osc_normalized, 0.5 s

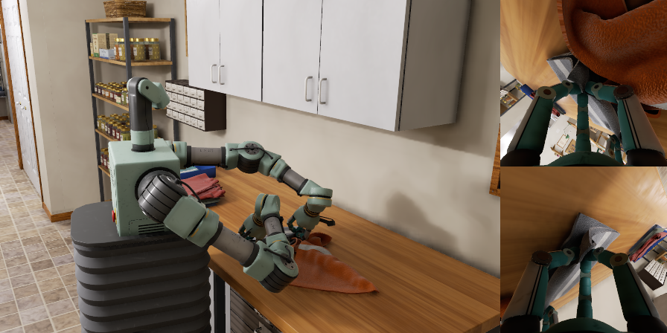R 398 125 42, -3 64 -77, -4 77 64, 3, tips 0 -14 144, 6 5 143, -4 6 142. L 587 128 46, -4 62 -78, 4 -78 -62, 4, tips 0 11 144, 7 -6 143, -8 -6 143. Base. Camera -119 -1343 765, 32 91 -28, 94 -33 1

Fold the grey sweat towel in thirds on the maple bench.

[-0.004, -0.026, -0.028, 0.013, 0.009, -0.001, 1.00, 0.000, -0.094, 0.047, 0.100, 0.056, 0.059, -0.093, 0.058, 0.062, 0.001, -0.020, -0.031, -0.010, -0.004, -0.012, 1.00, 0.000, 0.085, 0.042, 0.093, -0.054, 0.060, -0.087, -0.047, 0.059, 0.000, 0.000, 0.000]
